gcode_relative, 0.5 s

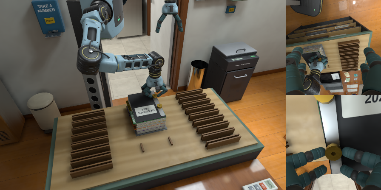R 372 -335 102, 0 -1 -100, -96 -30 0, 24, tips 19 -19 109, 19 21 109, -19 20 109, -19 -19 109. L 418 -71 372, 5 -22 -97, 97 23 0, 112, tips 19 66 131, 19 -66 131, -19 -66 131, -19 66 131. Base. Camera 449 -1105 768, -14 75 -65, 99 16 -2

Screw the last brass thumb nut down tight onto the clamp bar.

T1 G91 G1 X-0.4 Y-0.2 Z-0.1 A0.0 B0.0 C1.0 S2.6
T1 M100 (thumb) 0.0 11.1 -12.1
T1 M100 (index) 0.0 -19.5 -17.1
T1 M100 (middle) 0.0 -16.1 -16.7
T1 M100 (ring) 0.0 16.6 -16.7
